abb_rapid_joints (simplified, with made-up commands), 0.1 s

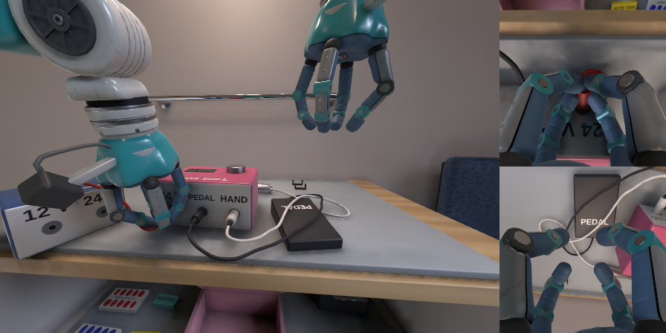R joints 118 68 -85 126 113 -83 44, 363 -182 178, 10 -2 -99, 81 59 7, 37, tips 0 -25 123, 25 0 123, 0 25 123, -25 0 124. L joints 97 40 -81 116 79 -77 34, 415 50 43, 24 -9 -97, -42 89 -19, 11, tips 0 11 121, 8 0 120, 0 -13 123, -15 0 122. Torso joints 318. Base. Camera 167 -22 163, 95 -24 -19, -24 -97 0
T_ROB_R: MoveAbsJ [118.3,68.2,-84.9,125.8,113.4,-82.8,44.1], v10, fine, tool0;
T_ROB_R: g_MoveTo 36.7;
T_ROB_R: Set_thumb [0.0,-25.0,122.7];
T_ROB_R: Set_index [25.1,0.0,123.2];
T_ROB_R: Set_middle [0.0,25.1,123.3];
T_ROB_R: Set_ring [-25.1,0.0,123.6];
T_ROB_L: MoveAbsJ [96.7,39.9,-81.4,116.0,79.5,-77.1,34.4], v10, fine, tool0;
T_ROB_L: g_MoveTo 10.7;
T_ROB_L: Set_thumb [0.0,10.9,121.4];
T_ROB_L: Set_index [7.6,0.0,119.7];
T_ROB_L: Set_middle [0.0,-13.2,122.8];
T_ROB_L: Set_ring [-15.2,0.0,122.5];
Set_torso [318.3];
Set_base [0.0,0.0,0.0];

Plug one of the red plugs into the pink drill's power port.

T_ROB_R: MoveAbsJ [118.2,68.2,-84.9,125.6,113.3,-82.8,43.9], v10, fine, tool0;
T_ROB_R: g_MoveTo 36.9;
T_ROB_R: Set_index [25.5,0.0,123.3];
T_ROB_R: Set_middle [0.0,25.8,122.7];
T_ROB_R: Set_ring [-25.6,0.0,122.9];
T_ROB_L: MoveAbsJ [96.7,39.5,-81.4,114.7,79.0,-76.8,33.9], v60, fine, tool0;
T_ROB_L: g_MoveTo 0.0;
T_ROB_L: Set_thumb [0.0,-1.3,114.7];
T_ROB_L: Set_index [-7.9,0.0,109.7];
T_ROB_L: Set_middle [0.0,10.3,108.3];
T_ROB_L: Set_ring [7.3,0.0,108.9];
Set_base [0.1,0.0,0.0];
